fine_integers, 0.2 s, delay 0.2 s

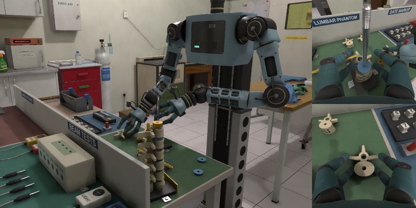R 448 -208 31, 71 -13 -70, -19 -98 -1, 63, tips 19 -40 131, 19 39 131, -19 30 132, -19 -30 132. L 401 -17 138, 82 -37 -44, -41 -91 0, 44, tips 19 30 131, 19 -30 131, -19 -30 131, -19 31 131. Base. Camera 1064 781 484, -61 -74 -26, -77 64 0
44801,-20785,3060,28177,-2724,11931,6302,1858,-3983,13101,1857,3939,13105,-1857,3016,13189,-1857,-2964,13194,40097,-1675,13825,24290,-5236,15184,4449,1857,3027,13103,1857,-3042,13090,-1857,-2957,13078,-1857,3071,13093,0,0,0

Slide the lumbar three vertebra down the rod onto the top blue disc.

44843,-20634,4839,28240,-2680,11880,6333,1858,-4036,13095,1857,3948,13088,-1857,1441,12907,-1857,-1192,12794,39611,-1425,15274,24283,-5237,15185,4461,1857,3034,13099,1857,-3052,13083,-1857,-2955,13063,-1857,3050,13120,3,-6,-2
